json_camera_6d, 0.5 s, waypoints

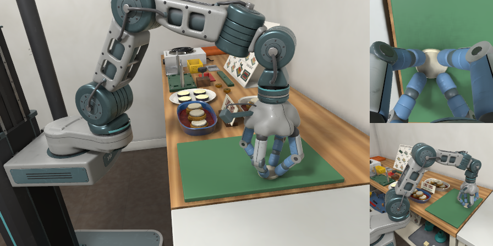R 190 96 605, 8 90 42, 62 -38 69, 28, tips 0 -24 156, 24 0 156, 0 24 156, -23 0 156. Base. Camera 390, -8 -91 -42
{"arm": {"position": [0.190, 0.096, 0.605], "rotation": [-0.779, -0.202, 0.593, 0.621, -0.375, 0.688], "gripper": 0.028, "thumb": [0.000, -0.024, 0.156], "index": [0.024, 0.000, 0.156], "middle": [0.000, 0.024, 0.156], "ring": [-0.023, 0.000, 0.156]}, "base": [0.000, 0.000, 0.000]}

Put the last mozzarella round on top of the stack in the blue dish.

{"arm": {"position": [0.190, 0.092, 0.604], "rotation": [-0.779, -0.201, 0.593, 0.621, -0.376, 0.688], "gripper": 0.014, "thumb": [0.000, -0.018, 0.154], "index": [0.015, 0.000, 0.153], "middle": [0.000, 0.015, 0.152], "ring": [-0.015, 0.000, 0.153]}, "base": [0.000, 0.000, 0.000]}
